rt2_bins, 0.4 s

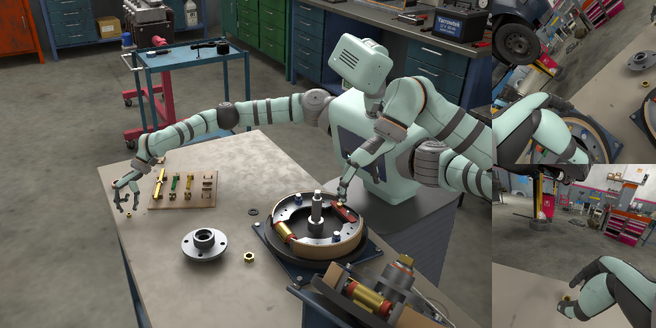R 771 -305 31, 18 50 -85, 94 -34 0, 14, tips 13 21 104, 13 58 105, 6 37 62. L 444 280 300, 0 1 -100, -100 0 0, 81, tips 13 10 103, 18 -89 104, 3 -90 105. Base. Camera 1031 804 814, -45 -73 -51, -84 54 -3

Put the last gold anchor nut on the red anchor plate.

0 128 128 114 128 128 128 209 128 128 128 128 128 128 128 128 128 128 128 128 128 128 128 0 128 128 128 128 128 128 128 128 128 128 128 128
